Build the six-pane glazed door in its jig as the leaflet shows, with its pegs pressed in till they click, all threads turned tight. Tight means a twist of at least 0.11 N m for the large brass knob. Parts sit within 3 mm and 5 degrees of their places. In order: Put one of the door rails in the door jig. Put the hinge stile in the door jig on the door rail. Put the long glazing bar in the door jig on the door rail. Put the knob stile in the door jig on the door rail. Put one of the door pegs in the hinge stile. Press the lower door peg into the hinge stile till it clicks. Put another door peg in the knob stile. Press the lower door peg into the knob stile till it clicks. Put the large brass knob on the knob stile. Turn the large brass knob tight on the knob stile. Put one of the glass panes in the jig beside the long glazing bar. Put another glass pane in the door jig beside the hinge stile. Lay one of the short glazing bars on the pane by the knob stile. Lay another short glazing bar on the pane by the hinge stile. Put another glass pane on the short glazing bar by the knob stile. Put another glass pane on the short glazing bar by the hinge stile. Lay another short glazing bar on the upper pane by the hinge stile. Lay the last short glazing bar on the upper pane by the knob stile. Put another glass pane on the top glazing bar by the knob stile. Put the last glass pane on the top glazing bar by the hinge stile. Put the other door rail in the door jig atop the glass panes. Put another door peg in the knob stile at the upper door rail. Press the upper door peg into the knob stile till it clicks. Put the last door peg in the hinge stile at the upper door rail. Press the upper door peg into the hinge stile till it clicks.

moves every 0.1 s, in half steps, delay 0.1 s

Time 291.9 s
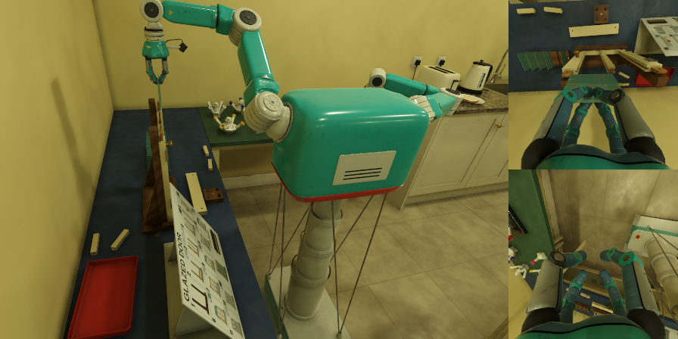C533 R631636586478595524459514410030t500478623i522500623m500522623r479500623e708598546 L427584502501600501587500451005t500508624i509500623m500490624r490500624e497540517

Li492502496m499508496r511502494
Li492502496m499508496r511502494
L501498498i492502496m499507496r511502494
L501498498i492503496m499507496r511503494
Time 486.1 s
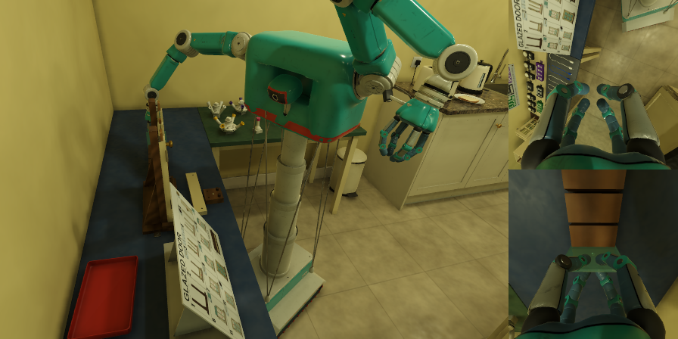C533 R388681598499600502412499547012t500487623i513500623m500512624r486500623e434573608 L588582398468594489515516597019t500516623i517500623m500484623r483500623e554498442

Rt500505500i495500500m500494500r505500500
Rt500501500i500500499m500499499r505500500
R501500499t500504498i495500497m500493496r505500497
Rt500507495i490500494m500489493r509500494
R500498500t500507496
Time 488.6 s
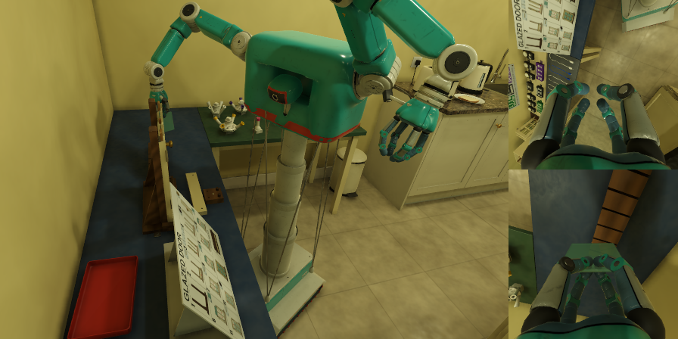C533 R404648582506600504402505519005t500490623i510500623m500509624r491500623e440545615 L588582398468594489515516597019t500516623i517500623m500484623r483500623e554498442

R556432431497466494500
R551434429497468494500
R550434428497468494500
R547434425496468496500
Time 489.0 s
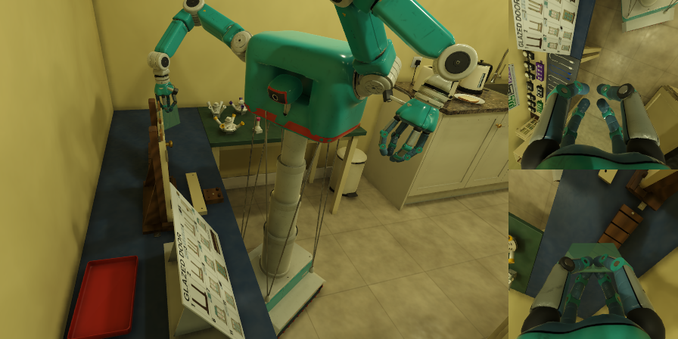C533 R416634567509600505401509493005t500490623i510500623m500509624r491500623e443540615 L588582398468594489515516597019t500516623i517500623m500484623r483500623e554498442

R544436422496468498500
R542436419496468498500
R538436418496468498500
R536438416496468498500
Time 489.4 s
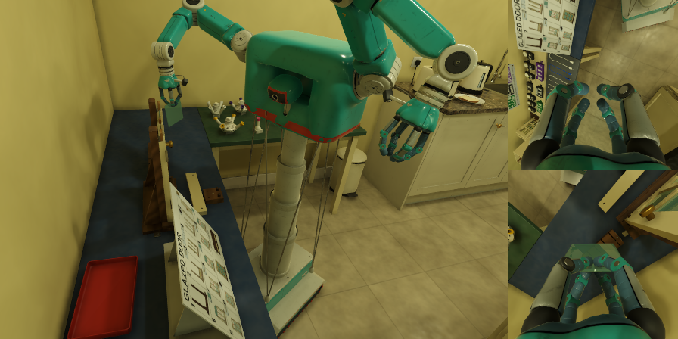C533 R427619549509599505407510466005t500490623i510500623m500509624r491500623e438542611 L588582398468594489515516597019t500516623i517500623m500484623r483500623e554498442

R533438413496468498500e456528448
R529440412497470500500
R526440409496470501500
R522442407496468501500
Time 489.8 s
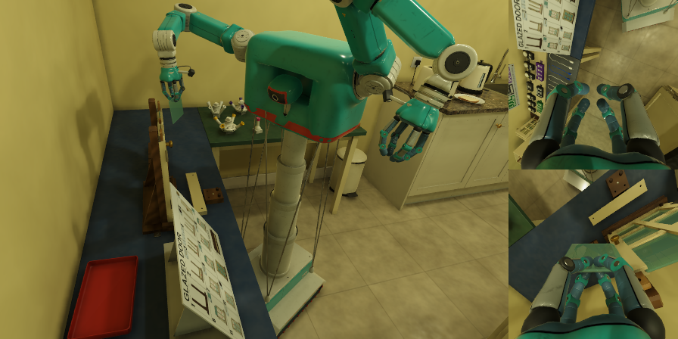C533 R433607532508600504416509447005t500490623i510500623m500509624r491500623e431547602 L588583398468594489515516597019t500516623i517500623m500484623r483500623e554498442

R519444407497468503500
R518446406496468504500
R514448404494468506500
R510448403494466506500
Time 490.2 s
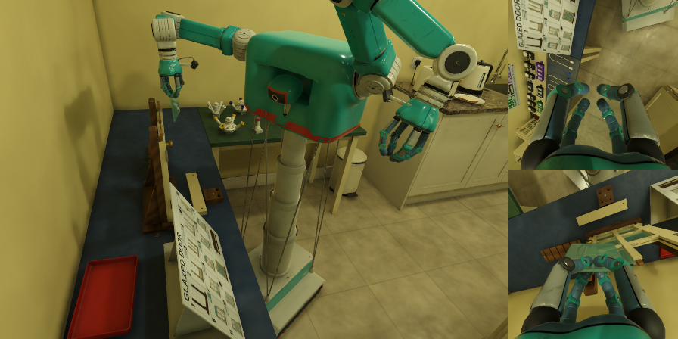C533 R438594509505600503433505426005t500490623i510500623m500509624r491500623e421552575 L588583398468594489515516597019t500516623i517500623m500484623r483500623e554498442

R505452404497466506500
R503458404497470506500e504474402
R495466411498482504500e511466415
R488472418e513476427
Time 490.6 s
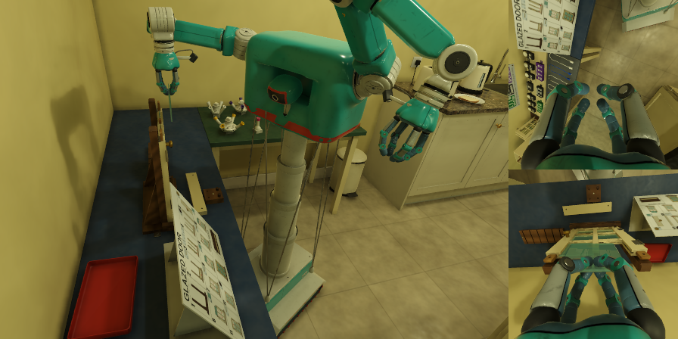C533 R438585488501600501452502412005t500490623i510500623m500509624r491500623e422548554 L588583398468594489515516597019t500516623i517500623m500484623r483500623e554498442

R483486442
R482498467499500501500
R488500487t500505497i491500495m501491495
R497498497
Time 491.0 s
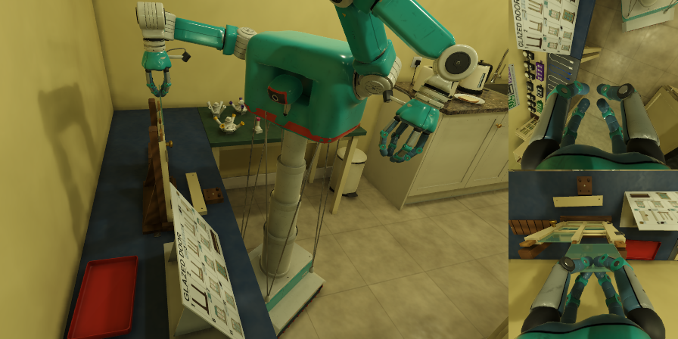C533 R434583477500600501453501412005t500490623i510500623m500509624r491500623e423547545 L588583398468594489515516597019t500516623i517500623m500484623r483500623e554498442

hold
hold
hold
hold
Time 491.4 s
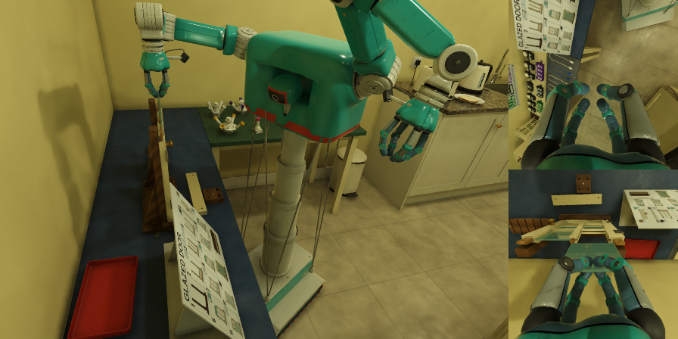C533 R434583476500600501453501412005t500490623i509500623m500509623r491500623e423547545 L588583398468594489515516597019t500516623i517500623m500484623r483500623e554498442

hold
hold
hold
R500496503m501491495
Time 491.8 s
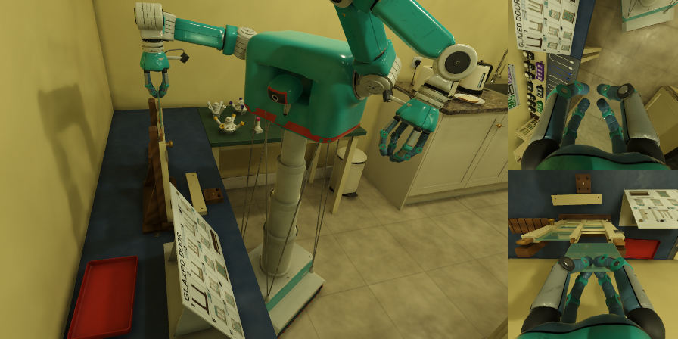C533 R434583477500600501453501412005t500490623i509500623m500509623r491500623e423547545 L588583398468594489515516597019t500516623i517500623m500484623r483500623e554498442

Rm501491495
Rm501491495
Rm501491495
R501498501m501491495
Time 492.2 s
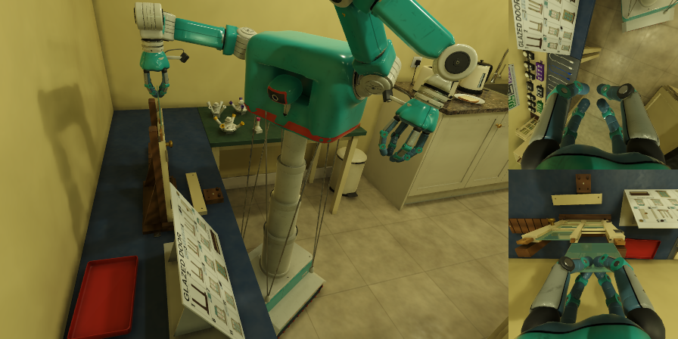C533 R434583477500600501453501412005t500490623i509500623m500509623r491500623e423547546 L588583398468594489515516597019t500516623i517500623m500484623r483500623e554498442

R499506501497500500500m501491495
R497516503m501491495
R497524503497500500500m501491495
R499526501m501491495
